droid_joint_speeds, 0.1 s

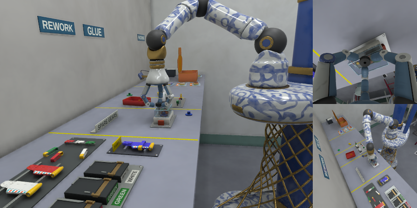R joints 59 56 66 109 -61 60 -147, 496 -91 63, 0 0 -100, -100 -3 0, 33, tips 0 -24 132, 21 12 132, -21 12 132. Torso joints 526. Base. Camera 746 699 282, -28 -93 -25, -95 30 -4

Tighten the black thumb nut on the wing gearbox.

[-0.07, -0.14, -0.16, 0.01, 0.15, -0.14, 0.87, 0.83, 0.000, -0.064, 0.000, 0.048, 0.029, 0.000, -0.058, 0.029, 0.000, 0.000, 0.000, 0.000, 0.00]
